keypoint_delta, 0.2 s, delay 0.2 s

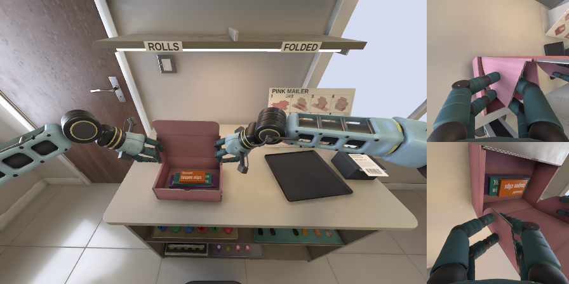R 28 370 352, -49 81 34, -87 -46 -16, 0, tips 18 -12 130, 19 4 129, -19 9 129, -19 -5 124. L -198 367 351, 49 80 35, 87 -47 -16, 0, tips 18 8 131, 19 -4 125, -19 -9 129, -19 6 131. Base. Head 0 41. Camera 526, 0 66 75, 100 0 0

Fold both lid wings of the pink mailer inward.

R501553455496468550496471544t501513494i500481488m500483491r500502500 L500555459504472542504469548t500482491i500513495m500515493r500480488 B500500500 E501500
